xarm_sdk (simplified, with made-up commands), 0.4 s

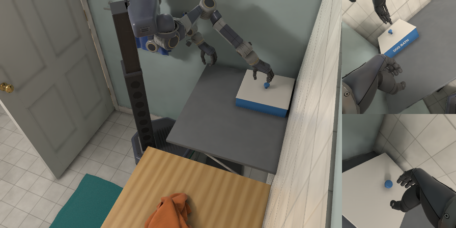R 592 -318 165, 3 0 -100, 92 -39 3, 53, tips 15 13 124, 21 81 125, 4 80 125, -12 81 122, -28 82 109. L 365 -38 123, 0 -10 -100, -73 68 -7, 26, tips 15 -26 124, 21 -68 125, 4 -68 125, -13 -68 122, -27 -70 109. Base. Camera -143 -1449 1275, 11 67 -73, 97 -24 -7
right.set_servo_cartesian([591.6, -318.1, 164.8, 178.2, -0.7, 66.8])
right.set_gripper_position(469)
right.move_thumb(15.0, 12.6, 124.4)
right.move_index(21.3, 81.2, 125.4)
right.move_middle(4.1, 79.9, 124.7)
right.move_ring(-12.5, 80.5, 121.9)
right.move_little(-27.5, 82.5, 109.4)
left.set_servo_cartesian([364.9, -37.6, 122.8, -176.2, -3.9, -133.0])
left.set_gripper_position(234)
left.move_thumb(14.9, -26.1, 124.5)
left.move_index(20.8, -67.5, 125.3)
left.move_middle(3.7, -67.6, 125.2)
left.move_ring(-12.8, -68.2, 121.8)
left.move_little(-27.1, -70.0, 108.9)
base.move(0.0, 0.0, 0.0)

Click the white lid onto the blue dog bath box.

right.set_servo_cartesian([560.6, -318.8, 178.4, 178.5, -0.6, 66.9])
right.set_gripper_position(464)
right.move_thumb(15.2, 12.6, 124.6)
right.move_index(21.3, 80.7, 125.4)
right.move_middle(3.9, 79.9, 125.7)
right.move_ring(-12.5, 81.1, 121.9)
right.move_little(-27.6, 82.6, 109.3)
left.set_servo_cartesian([365.3, -37.7, 123.0, -176.2, -4.0, -133.0])
left.set_gripper_position(230)
left.move_thumb(15.5, -26.4, 124.1)
left.move_index(20.5, -67.5, 126.0)
left.move_middle(3.7, -67.7, 125.2)
left.move_ring(-12.8, -68.3, 121.8)
base.move(-0.1, -0.1, 0.0)
